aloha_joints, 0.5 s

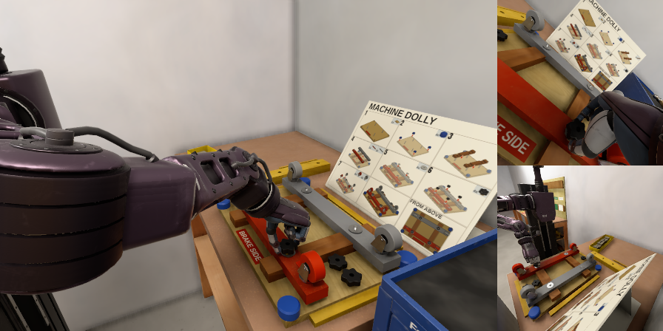R joints 96 66 -116 117 46 -52 70, 492 -250 74, 0 0 -100, 100 -1 0, 18, tips 7 17 104, 14 59 105, 5 36 54, -8 33 49, -18 33 44. Torso joints 645. Base. Camera 288 -640 435, 30 86 -41, 93 -36 -7
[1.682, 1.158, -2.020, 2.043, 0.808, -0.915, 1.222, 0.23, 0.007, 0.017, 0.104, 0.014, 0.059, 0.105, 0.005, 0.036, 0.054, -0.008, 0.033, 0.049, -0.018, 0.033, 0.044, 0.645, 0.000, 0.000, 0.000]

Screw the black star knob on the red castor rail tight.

[1.654, 1.140, -1.986, 2.059, 0.773, -1.010, 1.347, 0.05, 0.018, 0.040, 0.098, 0.016, 0.036, 0.097, 0.005, 0.037, 0.054, -0.009, 0.035, 0.047, -0.018, 0.035, 0.043, 0.645, 0.000, 0.000, 0.000]
